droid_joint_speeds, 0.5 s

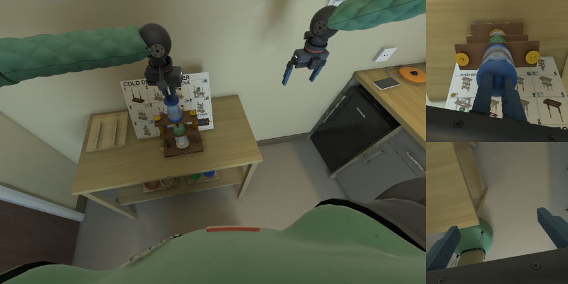R joints -40 122 18 114 104 -57 36, 662 -476 338, 0 0 -100, 0 -100 0, 110. L joints 86 36 -92 118 82 -87 -113, 656 41 343, 6 -1 -100, 26 96 1, 14. Torso joints 802. Base. Camera 133 -17 808, 54 -11 -84, -19 -98 0

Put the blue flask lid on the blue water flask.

[0.00, 0.00, 0.00, 0.00, 0.00, 0.00, 0.00, 0.00, -0.03, 0.00, -0.02, -0.01, -0.04, 0.02, 0.00, 1.00, 0.000, 0.000, 0.000, 0.000]
